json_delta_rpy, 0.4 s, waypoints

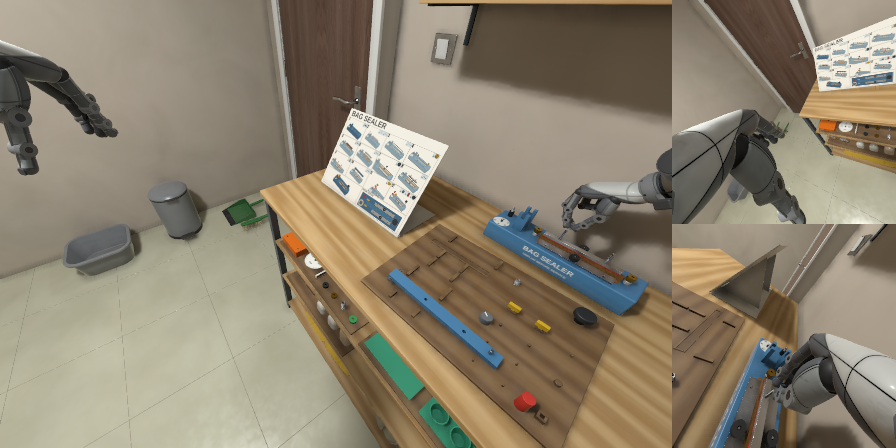R 680 -565 139, 4 2 -100, 89 46 5, 1, tips 17 42 134, 26 58 135, 6 62 135, -11 47 60. L 473 398 414, 0 0 -100, -100 0 0, 104, tips 9 10 133, 25 -112 135, 6 -113 135, -11 -113 131. Base. Camera 139 4 569, 76 5 -65, 6 -100 0

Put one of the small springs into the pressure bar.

{"right": {"position": {"x": -0.8, "y": 3.5, "z": -1.5}, "rotation": {"roll": 0.1, "pitch": 0.2, "yaw": -0.1}, "grip": 0.00, "thumb": {"thumb_x": -2.0, "thumb_y": 7.1, "thumb_z": -1.8}, "index": {"index_x": -0.6, "index_y": -2.9, "index_z": -0.8}, "middle": {"middle_x": -0.1, "middle_y": -4.6, "middle_z": -1.3}, "ring": {"ring_x": 0.0, "ring_y": 0.1, "ring_z": 0.0}}, "left": {"position": {"x": 0.1, "y": 0.2, "z": -0.1}}}
